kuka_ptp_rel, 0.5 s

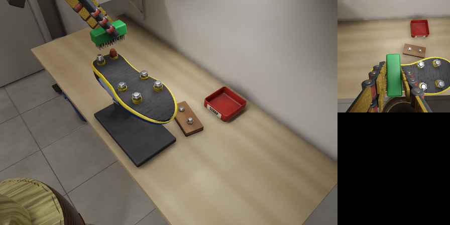R joints -19 -29 17 108 -9 57 19, 449 108 328, 47 3 -88, 6 -100 0, 27. Torso joints 44. Camera 255 -394 632, 39 54 -75, 81 -59 -1

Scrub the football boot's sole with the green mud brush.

PTP_REL {A1 3.68, A2 -0.08, A3 0.08, A4 0.19, A5 1.39, A6 -0.51, A7 -3.14}
GRIP(18.5)
